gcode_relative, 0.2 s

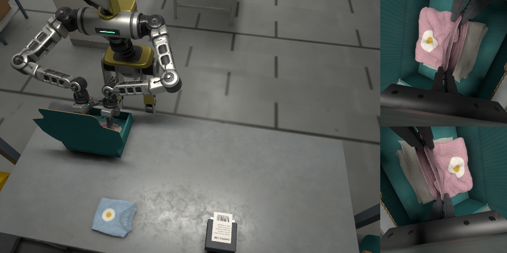R 441 -83 71, 43 8 -90, 90 -9 43, 5. L 444 32 70, 42 -11 -90, -91 0 -42, 6. Base. Camera 1108 530 1207, -53 -7 -84, -14 99 0

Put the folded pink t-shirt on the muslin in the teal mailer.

T1 G91 G1 X-7.0 Y0.0 Z-10.2 A0.1 B2.6 C0.5 S0.0
T2 G91 G1 X-6.9 Y-0.3 Z-9.1 A0.2 B2.7 C0.0 S5.6
